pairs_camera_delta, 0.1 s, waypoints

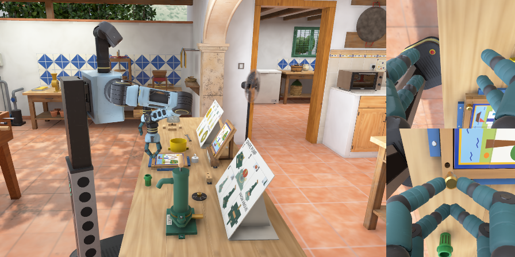R -227 151 1638, -1 96 27, 100 -1 7, 10, tips 19 -12 130, 19 14 131, -19 5 130, -19 -6 130. L -308 29 1970, -1 96 29, 100 -1 6, 69, tips 18 42 131, 19 -43 132, -19 -43 131, -19 42 131. Base. Camera 706, 1 -96 -29

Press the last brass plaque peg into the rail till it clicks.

R: position x=-7 y=+15 z=+8 rotation rx=+0.5 ry=-0.1 rz=+0.3 grip=-10 thumb thumb_x=+0 thumb_y=+10 thumb_z=-5 index index_x=+0 index_y=-18 index_z=-8 middle middle_x=+0 middle_y=-14 middle_z=-8 ring ring_x=+0 ring_y=+14 ring_z=-7 | L: position x=+0 y=+0 z=-1 rotation rx=+0.1 ry=+0.0 rz=+0.0 thumb thumb_x=+0 thumb_y=+0 thumb_z=+0 index index_x=+0 index_y=+0 index_z=+0 middle middle_x=+0 middle_y=+0 middle_z=+0 ring ring_x=+0 ring_y=+0 ring_z=+0 | base forward=+0 left=+0 turn_left=+0.0
